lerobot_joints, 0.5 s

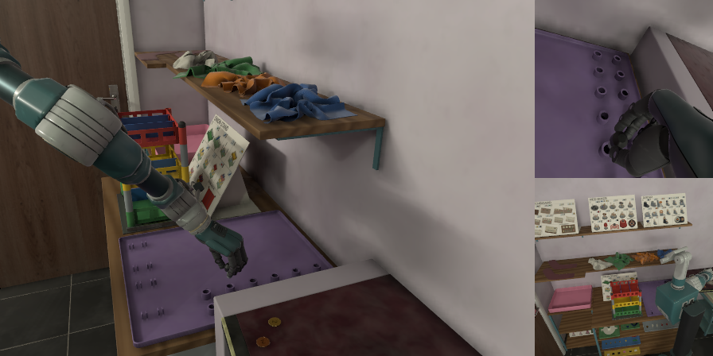R joints 43 70 -91 89 15 -45 122, 464 -455 84, 12 8 -99, 62 -79 1, 17, tips 16 29 124, 22 62 126, 4 61 125, -13 55 122, -28 58 110. Torso joints 880. Base. Camera -68 -1147 679, 64 67 -38, 73 -69 1
{"j1.pos": 43.4, "j2.pos": 69.9, "j3.pos": -90.6, "j4.pos": 88.9, "j5.pos": 15.4, "j6.pos": -44.7, "j7.pos": 121.9, "grip.pos": 18, "thumb_x.pos": 15.5, "thumb_y.pos": 29.1, "thumb_z.pos": 124.3, "index_x.pos": 21.7, "index_y.pos": 61.8, "index_z.pos": 126.0, "middle_x.pos": 4.2, "middle_y.pos": 60.6, "middle_z.pos": 125.4, "ring_x.pos": -12.5, "ring_y.pos": 55.4, "ring_z.pos": 121.9, "little_x.pos": -27.8, "little_y.pos": 57.6, "little_z.pos": 109.6, "t1.pos": 880.4, "forward.pos": 0.0, "left.pos": 0.0, "turn_left.pos": 0.0}

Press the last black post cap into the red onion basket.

{"j1.pos": 43.4, "j2.pos": 70.0, "j3.pos": -90.6, "j4.pos": 88.9, "j5.pos": 15.3, "j6.pos": -44.5, "j7.pos": 122.0, "grip.pos": 2, "thumb_x.pos": 17.5, "thumb_y.pos": 42.1, "thumb_z.pos": 120.3, "index_x.pos": 20.7, "index_y.pos": 51.8, "index_z.pos": 123.0, "middle_x.pos": 4.3, "middle_y.pos": 56.9, "middle_z.pos": 124.0, "ring_x.pos": -12.5, "ring_y.pos": 55.5, "ring_z.pos": 121.9, "little_x.pos": -27.8, "little_y.pos": 57.5, "little_z.pos": 109.6, "t1.pos": 880.4, "forward.pos": 42.2, "left.pos": 86.9, "turn_left.pos": 0.0}
